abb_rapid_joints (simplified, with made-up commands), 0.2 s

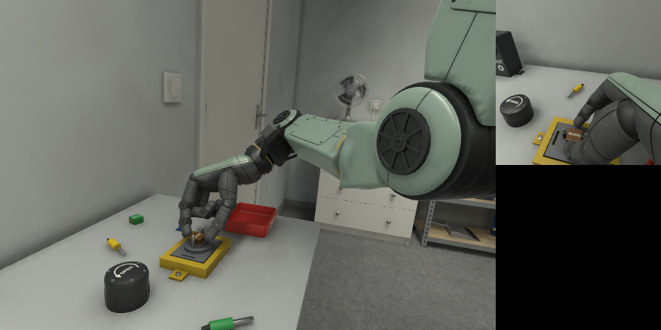R joints 75 10 81 49 -91 -41, 366 -337 51, 20 54 -82, 93 -36 -1, 14, tips 20 33 149, 20 78 151, 8 52 89, -14 48 80. Torso joints 784. Camera 288 161 296, -1 -97 -23, -100 -1 6
MoveAbsJ [74.5,9.7,80.9,48.9,-91.2,-40.6], v10, fine, tool0;
g_MoveTo 13.8;
Set_thumb [19.6,32.5,148.7];
Set_index [20.3,78.4,150.6];
Set_middle [8.0,52.4,89.5];
Set_ring [-13.5,48.2,79.8];
Set_torso [783.6];

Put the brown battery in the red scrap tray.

MoveAbsJ [74.5,9.7,80.2,48.8,-90.7,-41.1], v20, fine, tool0;
g_MoveTo 7.5;
Set_thumb [19.6,36.5,148.7];
Set_index [21.3,71.4,150.6];
Set_middle [8.1,52.5,90.0];
Set_ring [-13.6,48.3,79.3];
